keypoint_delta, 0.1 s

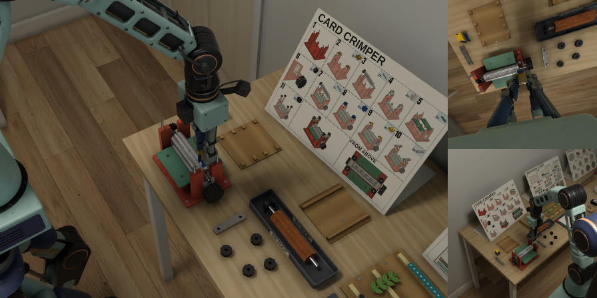R -34 936 738, 1 100 1, 52 0 -85, 20. Base. Camera 1104, 0 78 62, 100 -1 0

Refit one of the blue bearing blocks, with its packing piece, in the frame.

R501511500511500483489500517 B500500500
